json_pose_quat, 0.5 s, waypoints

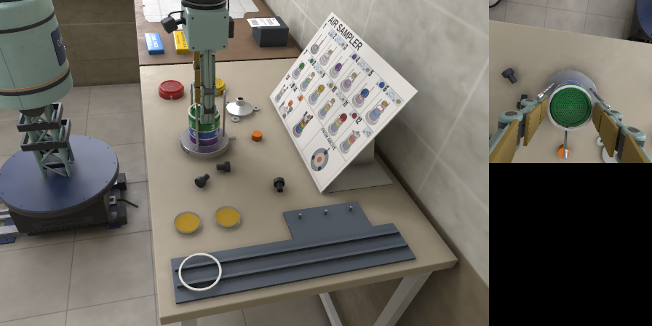R 549 -588 124, 0 0 -100, -1 100 0, 77. Base. Camera 430 -1360 632, 22 72 -66, 97 -23 7
{"arm": {"position": [0.549, -0.588, 0.124], "rotation": [0.000, 0.003, -1.000, 0.000], "gripper": 0.077}, "base": [0.000, 0.000, 0.000]}

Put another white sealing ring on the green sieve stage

{"arm": {"position": [0.549, -0.588, 0.117], "gripper": 0.073}}
